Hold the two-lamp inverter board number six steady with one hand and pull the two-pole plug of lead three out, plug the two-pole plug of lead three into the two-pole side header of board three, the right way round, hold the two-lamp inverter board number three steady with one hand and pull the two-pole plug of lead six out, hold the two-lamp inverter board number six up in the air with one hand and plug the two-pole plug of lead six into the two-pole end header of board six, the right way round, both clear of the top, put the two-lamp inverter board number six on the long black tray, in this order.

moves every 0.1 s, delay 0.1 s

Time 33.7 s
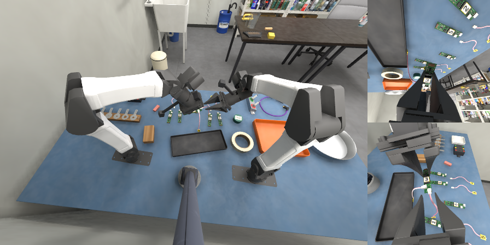C558 R524620349422563495481484597028 L507625346546586524487480597019

R494507503499500502500
R495504502
R496502502
R497501502
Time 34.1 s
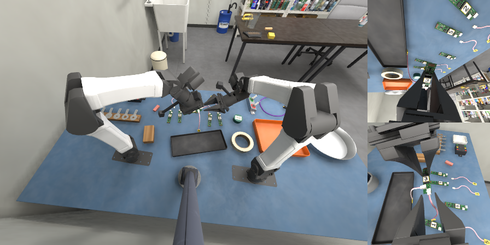C558 R523623349422562494480485597028 L507625346546586524487480597019

hold
hold
R498499501499500501472
hold
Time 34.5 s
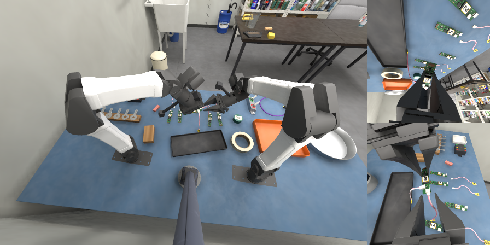C558 R522623350422562494481485597028 L507625346546586524487480597019

hold
hold
hold
hold
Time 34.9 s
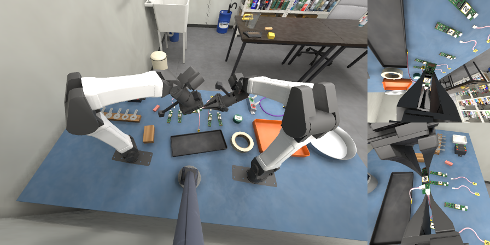C558 R522624350422562494481485597007 L507625346546586524487480597019

hold
hold
hold
hold
